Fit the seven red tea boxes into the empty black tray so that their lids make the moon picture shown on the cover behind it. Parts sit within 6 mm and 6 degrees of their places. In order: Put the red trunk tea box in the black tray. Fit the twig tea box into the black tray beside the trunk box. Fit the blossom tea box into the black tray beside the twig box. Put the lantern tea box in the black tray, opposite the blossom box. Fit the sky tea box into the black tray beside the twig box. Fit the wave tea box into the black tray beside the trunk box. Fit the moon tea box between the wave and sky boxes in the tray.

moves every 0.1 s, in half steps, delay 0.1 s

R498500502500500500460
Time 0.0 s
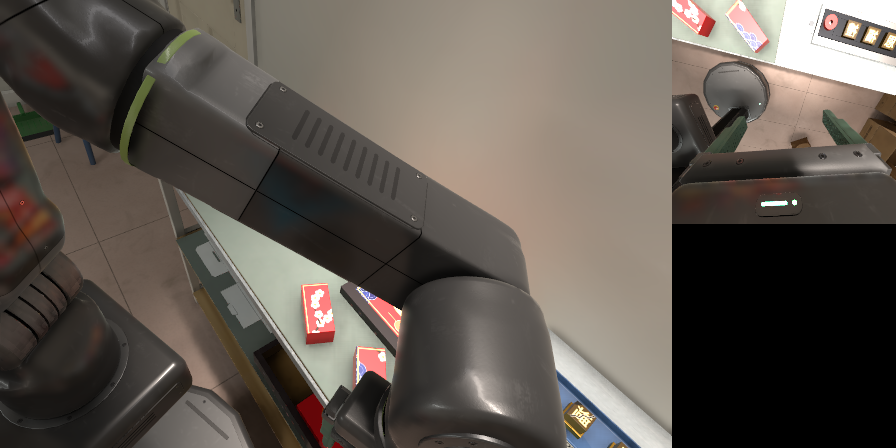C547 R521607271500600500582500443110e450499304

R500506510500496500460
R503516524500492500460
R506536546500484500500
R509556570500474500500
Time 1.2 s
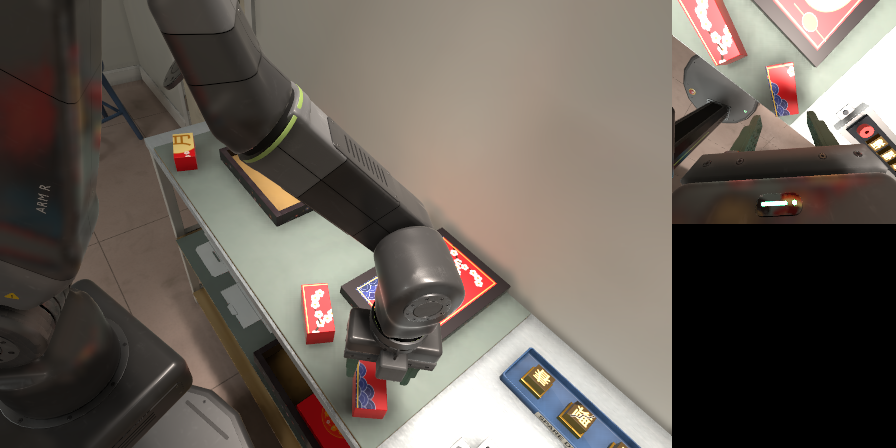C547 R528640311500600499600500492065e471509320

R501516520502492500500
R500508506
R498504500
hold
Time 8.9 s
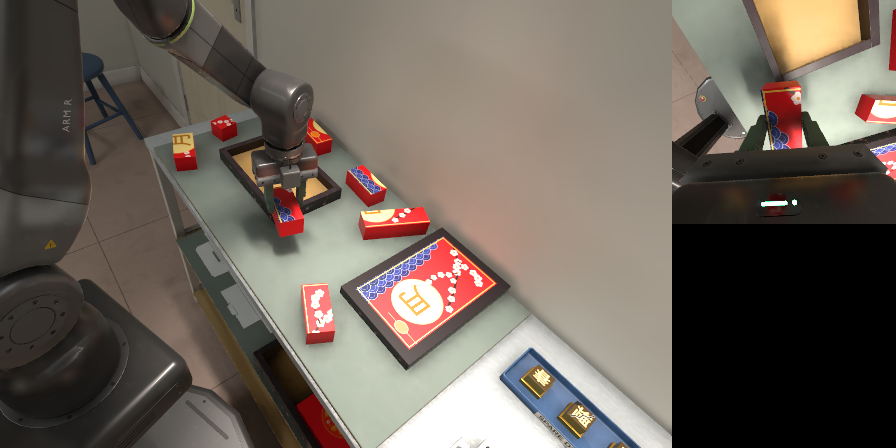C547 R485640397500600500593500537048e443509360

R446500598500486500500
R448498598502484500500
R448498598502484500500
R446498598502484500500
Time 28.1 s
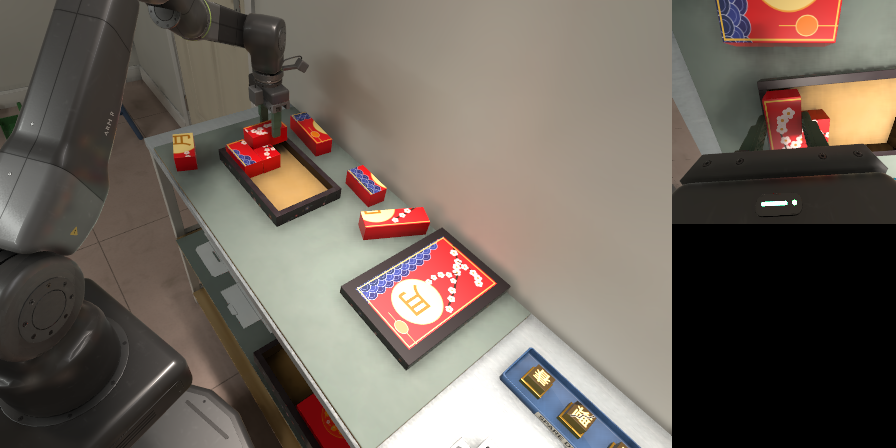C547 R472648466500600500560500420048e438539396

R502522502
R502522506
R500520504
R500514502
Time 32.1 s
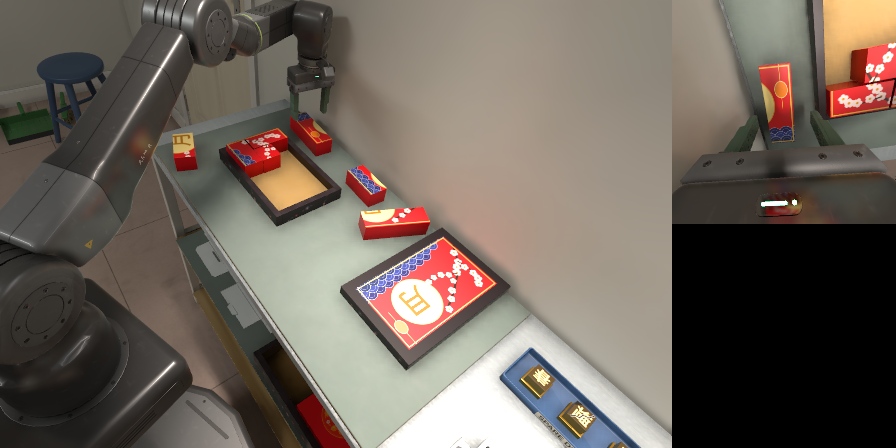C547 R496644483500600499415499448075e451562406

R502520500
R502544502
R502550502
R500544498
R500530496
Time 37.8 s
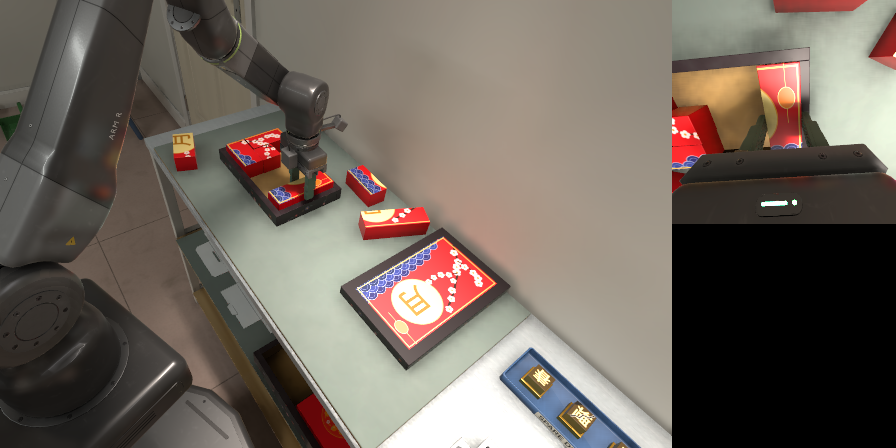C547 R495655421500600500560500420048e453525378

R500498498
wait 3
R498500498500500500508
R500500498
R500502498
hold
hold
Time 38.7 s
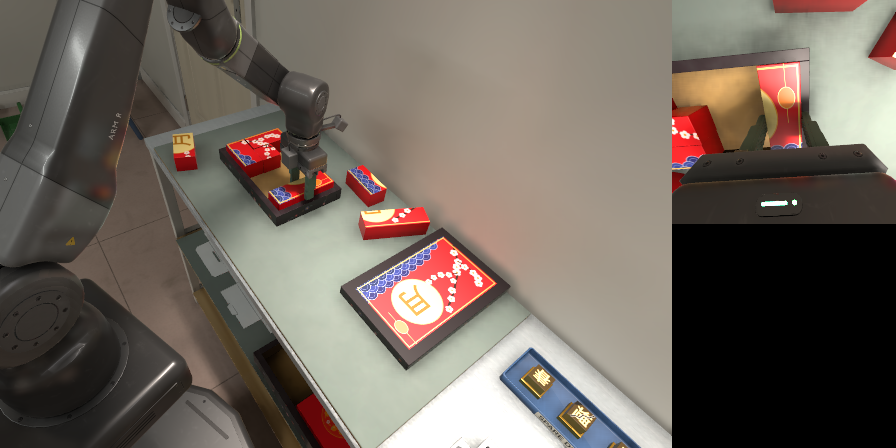C547 R495655421500600500560500420055e453525378

hold
R498490498
R498470498
R506452496500502500509
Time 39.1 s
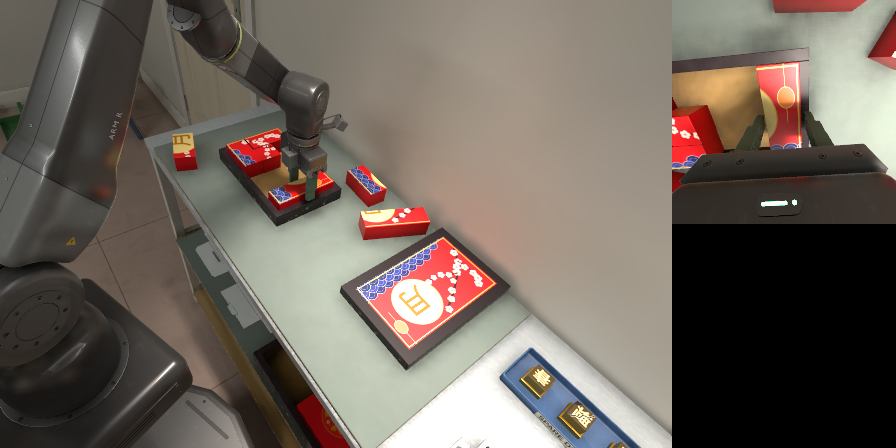C547 R495652421500600500560500420056e453524377

R522448491500506500500
R545458484500510500500
R575474475500518500500
R597488466500524500500
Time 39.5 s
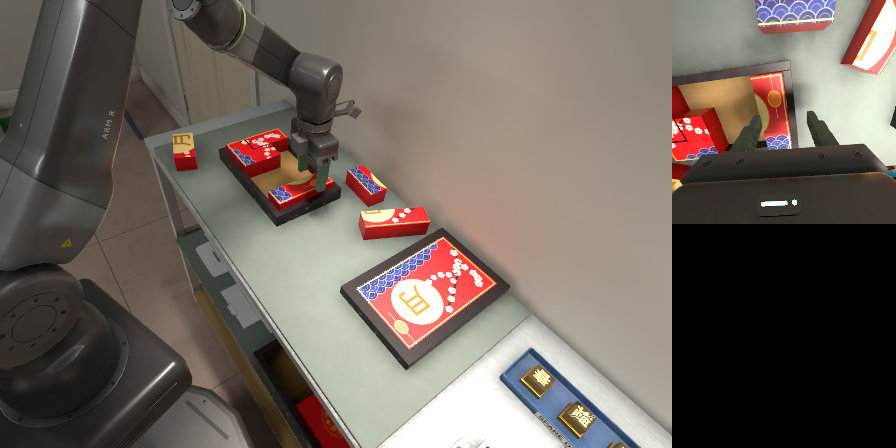C547 R505644418500600500553500415065e456521372

R605496464500526500500
R605498464500526498500
R603498464500524498500
R601498466500524500500
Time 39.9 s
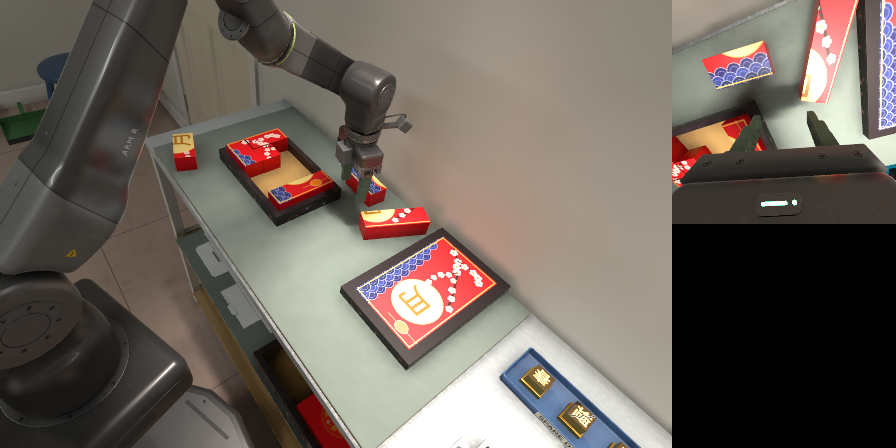C547 R529643410500600500535500406065e469526368

R595498468500524500500
R581500473500520498500
R553498480500514498500
R528498489500508498500
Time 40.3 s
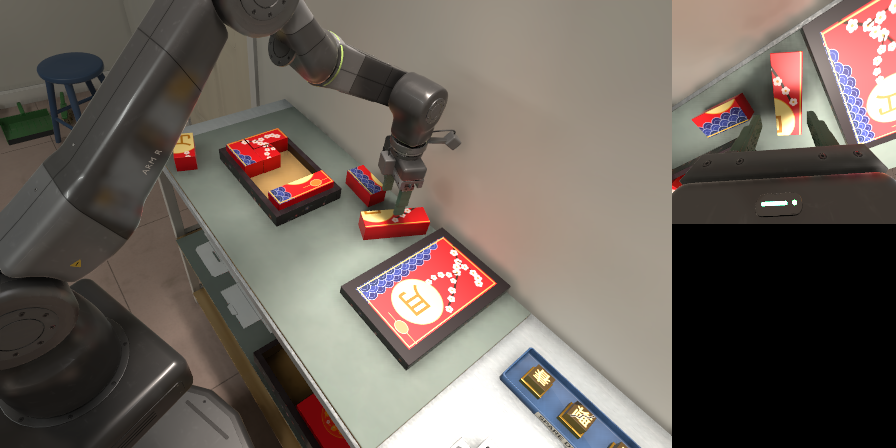C547 R546643404500600500521500402065e479533366

R510502496
R502504500
hold
R498498500500500500500
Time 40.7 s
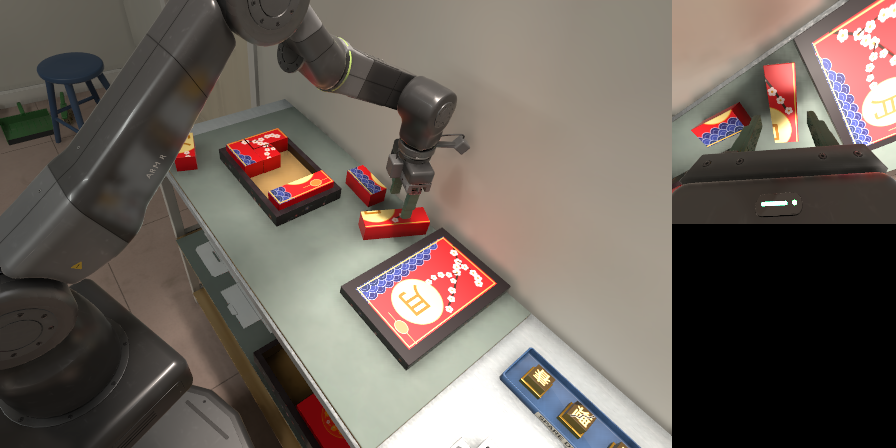C547 R548644404500600500519500402065e480534366

hold
hold
R496522498
R496544498
R496550500
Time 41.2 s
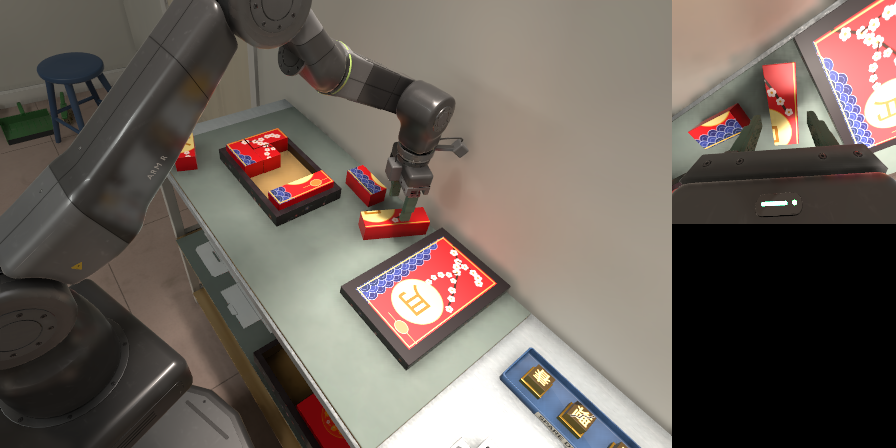C547 R548649403500600500519500402065e482536367

R498544500
R498532498
R498518498500500500481
R498506498
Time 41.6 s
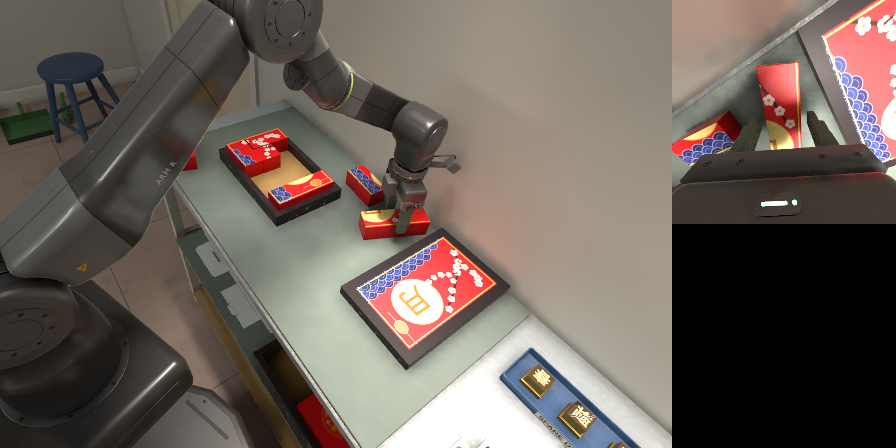C547 R548657403500600500519500402065e484540369

hold
hold
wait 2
R498494500500500500497
R498474500
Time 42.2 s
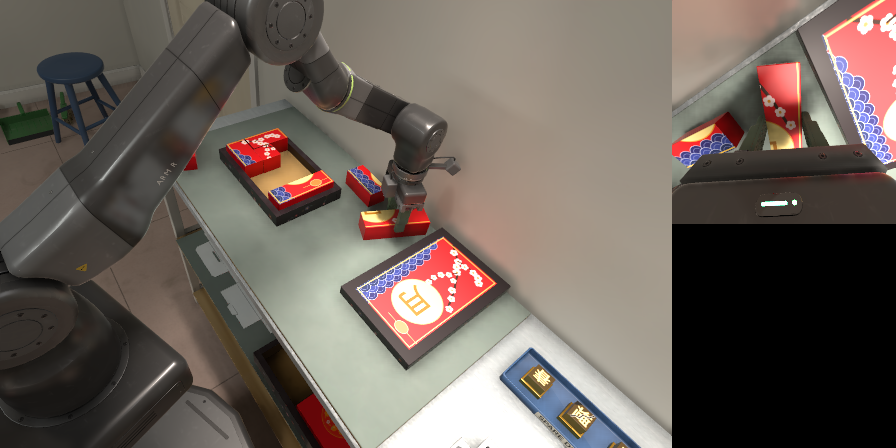C547 R548657403500600500519500402048e484540369

R496452500500498500500
R486438507500490500500
R473438519500476500500
R453448536500456498500
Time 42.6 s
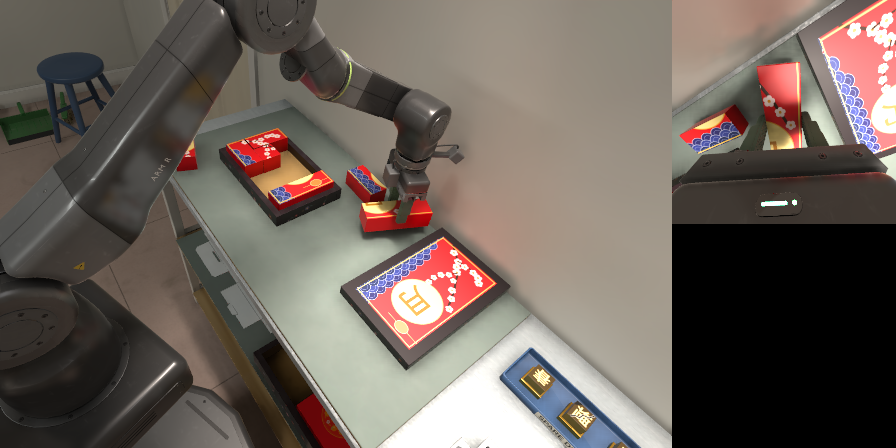C547 R546647405500600500525500403048e479533367

R436462546500438500500
R428478553500432500500
R430492553500432500500
R430498553500432500500
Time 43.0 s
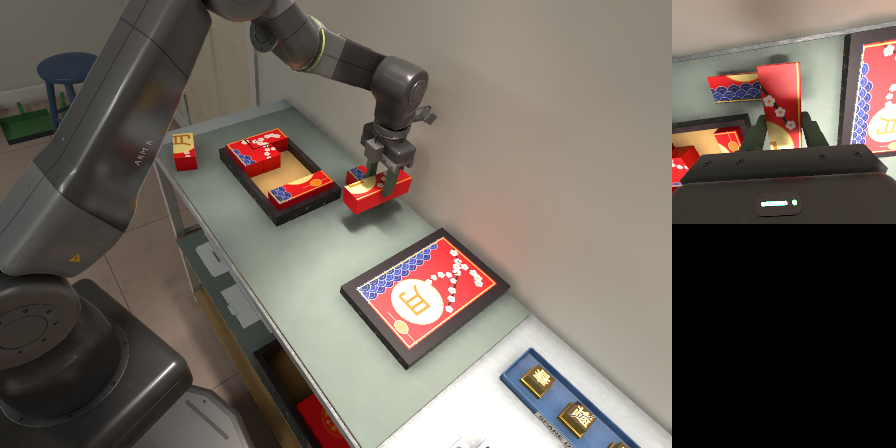C547 R532640415500600500566500425048e469529371

R430498553500430500500
R428498553500430500500
R430498553500432500500
R430498551500432500500
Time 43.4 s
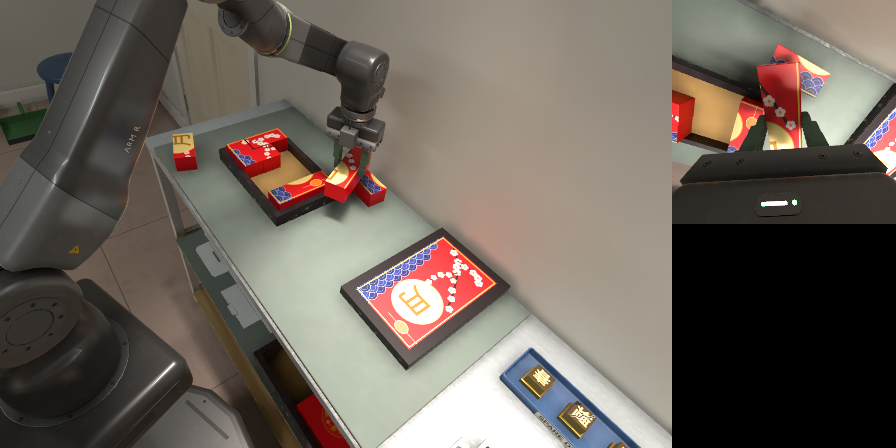C547 R519640426500600500593500464048e462528375

R430498551500432500500
R430498551502432500500
R432498551502432502500
R434498549500434502500
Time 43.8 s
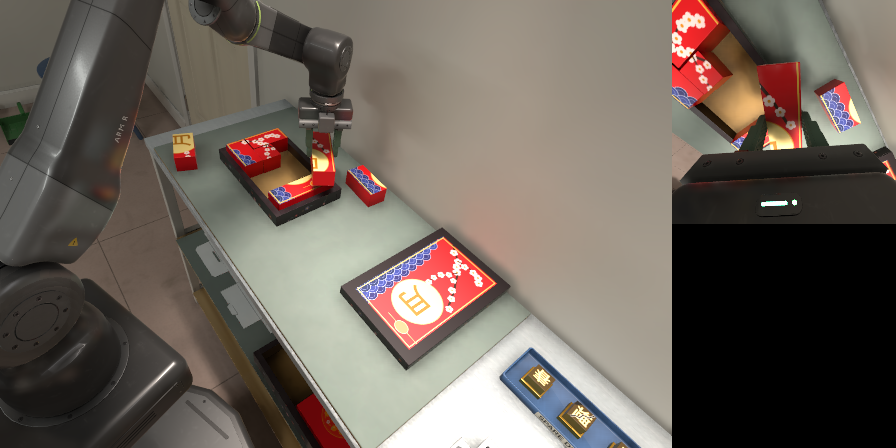C547 R503640438501600500599499516048e454527380

R442502544500442500500
R457504532500458500500
R475504517500474500500
R488504506
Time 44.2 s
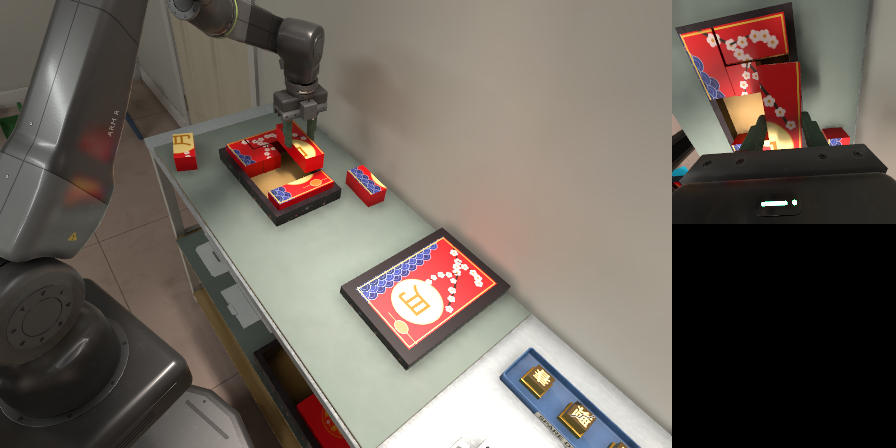C547 R491641448500600500583500556048e447529385

R498504500
hold
hold
hold
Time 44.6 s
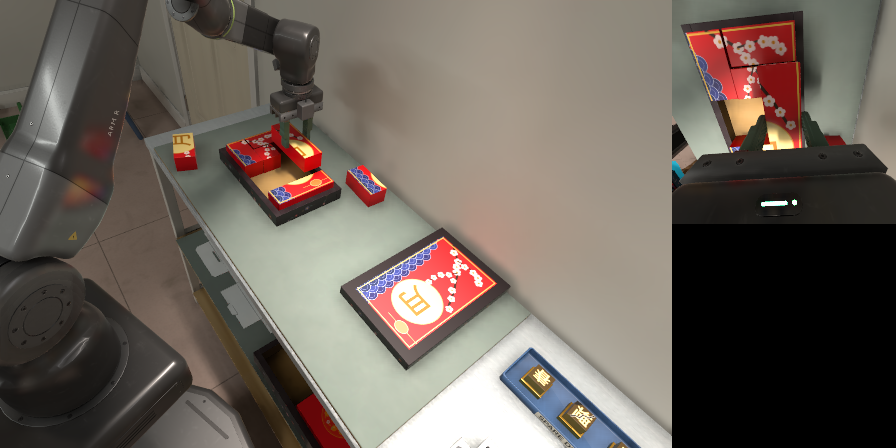C547 R490642449500600500580500560048e447530386

R500512498
R500524498500498500500
R498524496
R498518496
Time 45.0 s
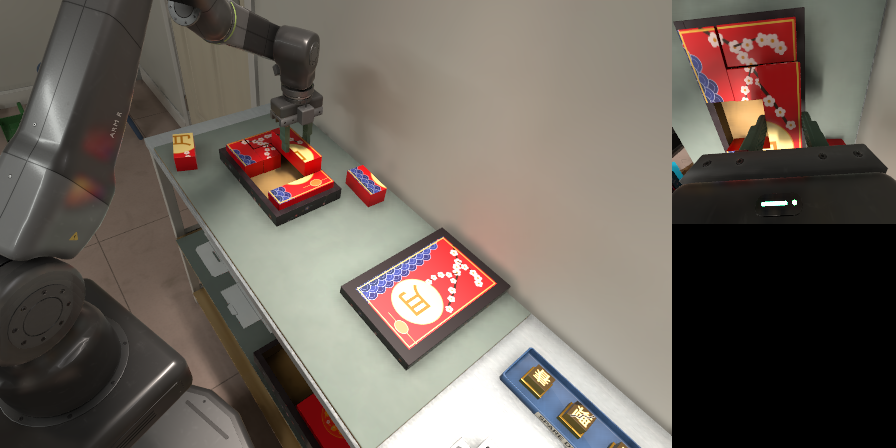C547 R490646449500600500580500560048e447532388

R498518496
R500522498
R502524500
R504522502
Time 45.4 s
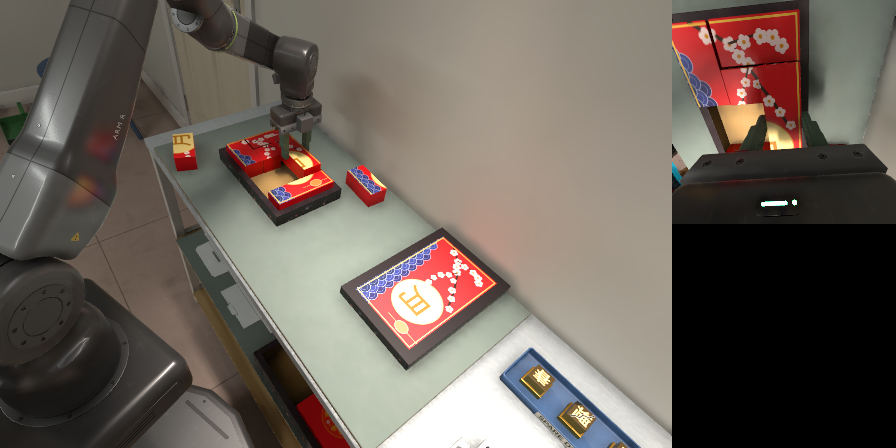C547 R490652449500600500580500560048e448534390

R502518500
R500514498
R500508498502500500500
hold
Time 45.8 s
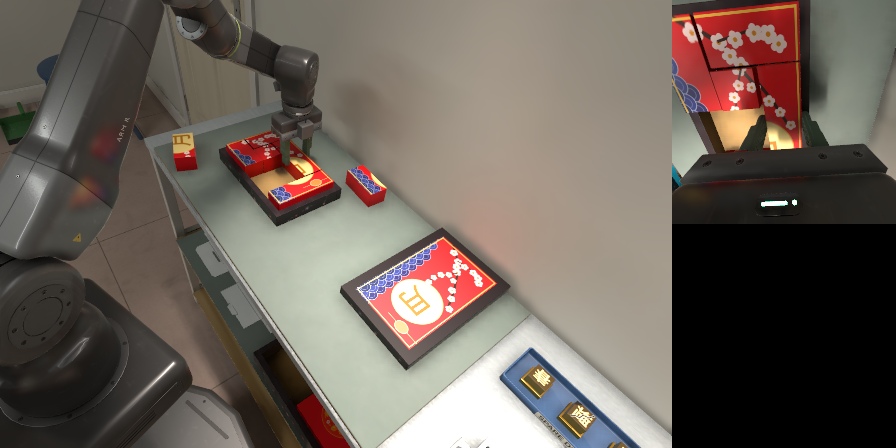C547 R490655449500600500580500560048e449536391

hold
R500498498
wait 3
R500498498500500500508
R500500498
hold
R500502500
hold
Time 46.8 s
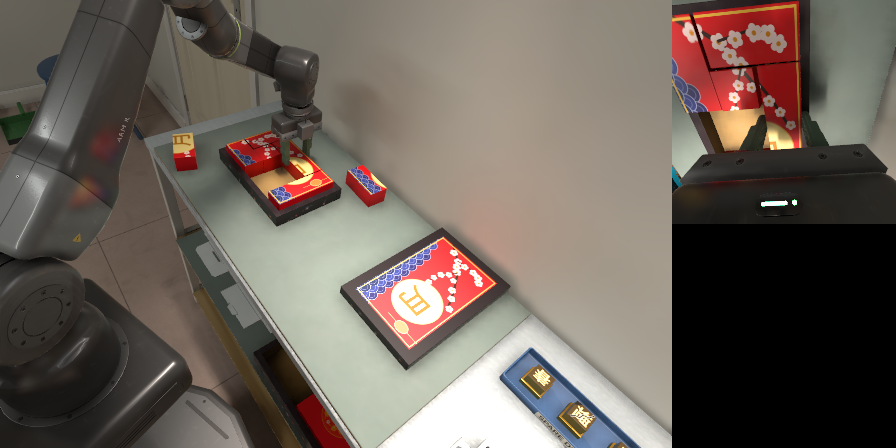C547 R490655449500600500580500560055e449537391

R500498498
hold
R500480498
R502458498500500500509
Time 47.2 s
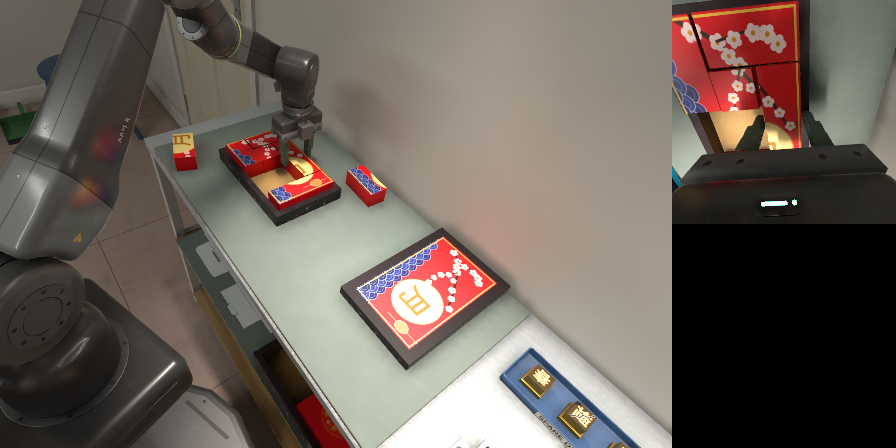C547 R490655449500600500580500560056e449536390

R514448491
R532452487500502500500
R563466478500504500500
R595482464500504500500
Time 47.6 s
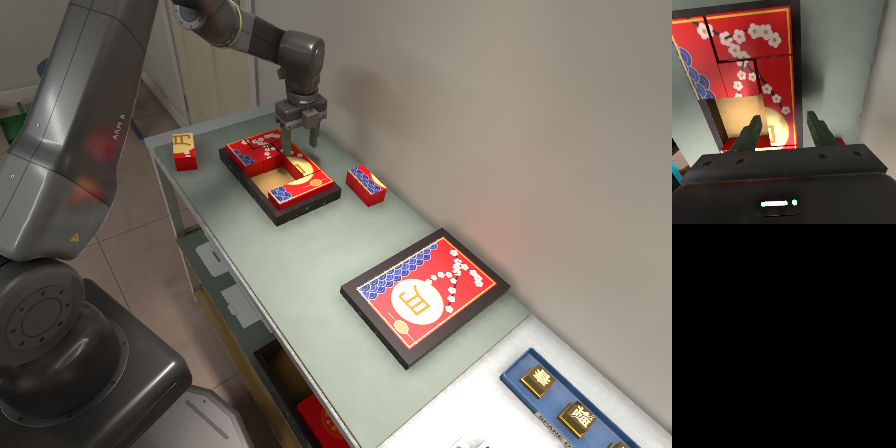C547 R493645448500600500580500560065e450532387

R609492460500504500500
R609496460500506500500
R603498462
R595498464500504498500
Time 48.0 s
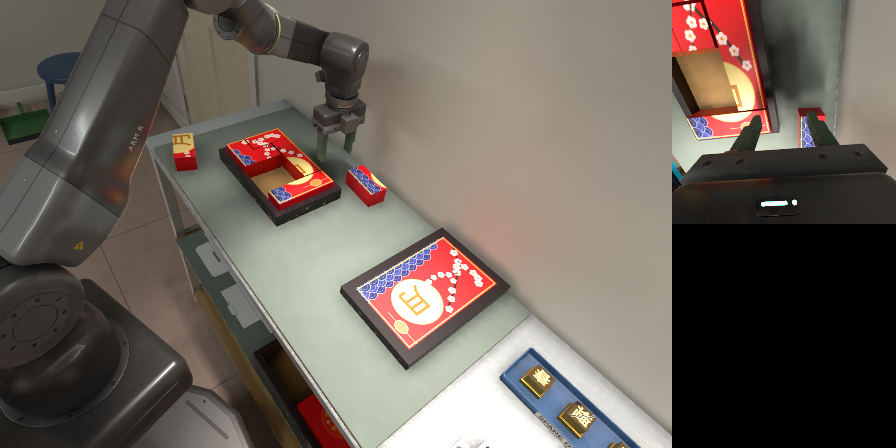C547 R516643440499600500582500557065e462535383

R571498473500504498500
R543500482
R520502491
R506502496
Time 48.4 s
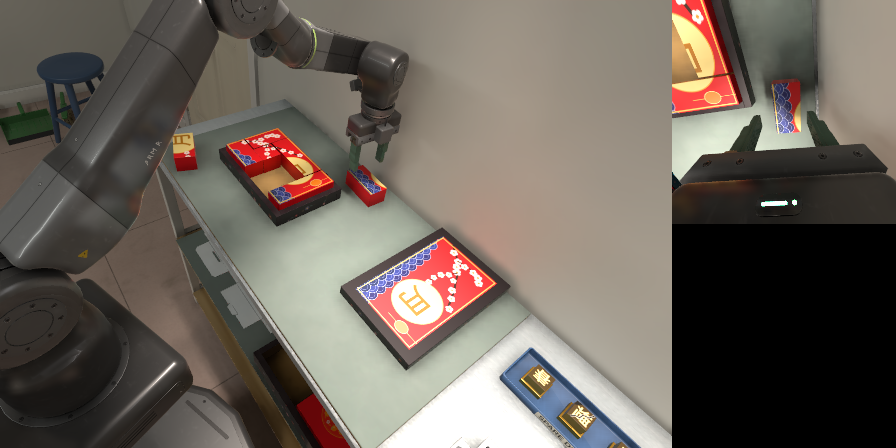C547 R533643434500600500584500555065e471540381

R500502498
hold
hold
hold
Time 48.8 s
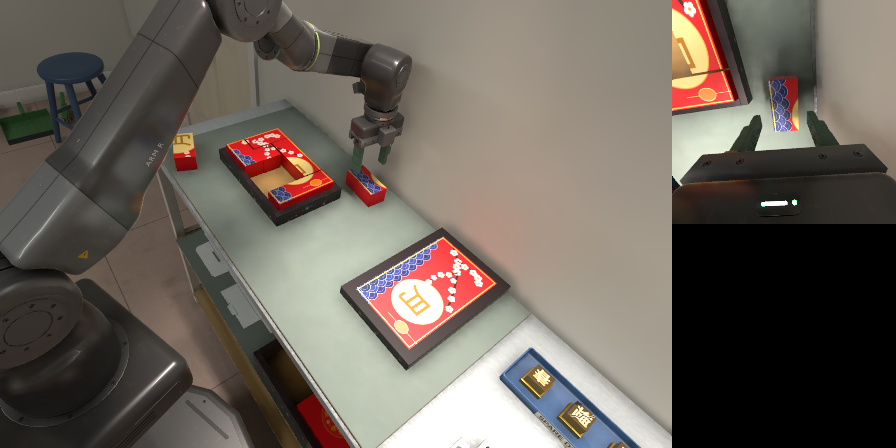C547 R533644434500600500584500555065e471540381

R500520500500502500500
R500542500
R500550500
R500544500
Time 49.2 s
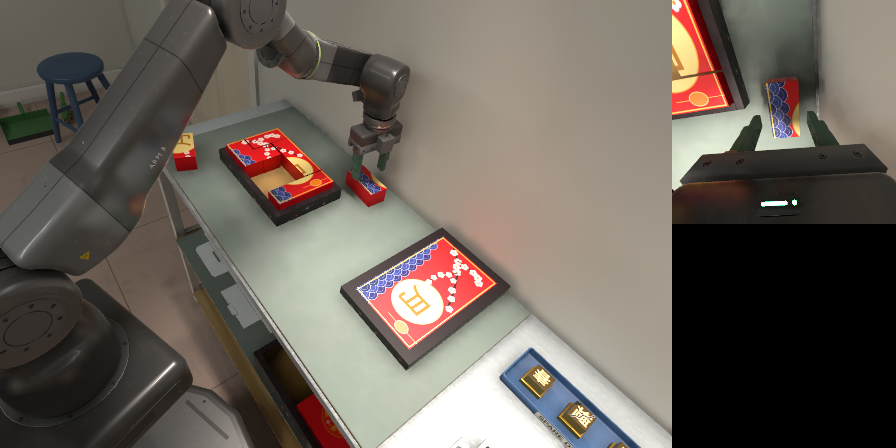C547 R533652434500600500584500554065e473544383

R498532498
R498518498
hold
hold
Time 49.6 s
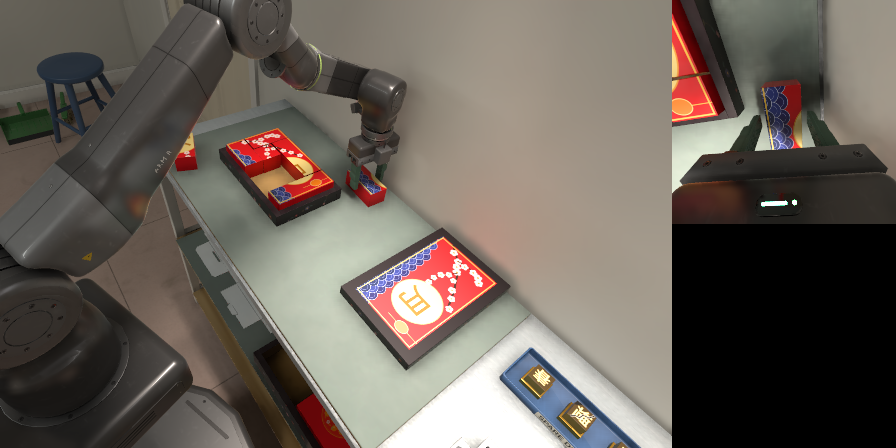C547 R533657434500600500584500554065e474546384

R498498498500500500481
hold
hold
hold
R500496500
